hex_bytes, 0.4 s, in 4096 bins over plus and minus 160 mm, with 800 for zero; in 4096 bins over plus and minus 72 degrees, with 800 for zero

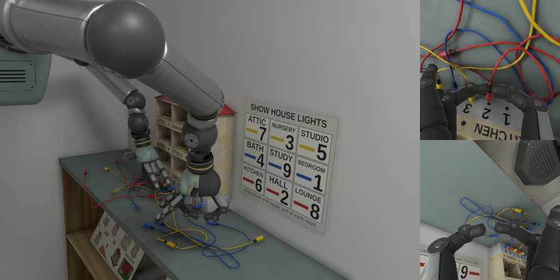R -5 411 833, 4 97 25, -98 0 18, 12, tips 0 -16 129, 23 100 132, 0 14 131, -23 103 129. L -195 522 1337, 24 96 -11, -54 23 81, 1, tips 0 11 129, 23 -90 139, 0 -8 131, -23 -88 139. Base. Camera 542, 1 25 97, 100 -4 0

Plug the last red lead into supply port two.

800800800800800800E6380080080080080080080080080080080080078B812814800800800FFF800800800800800800800800800800800800800800800
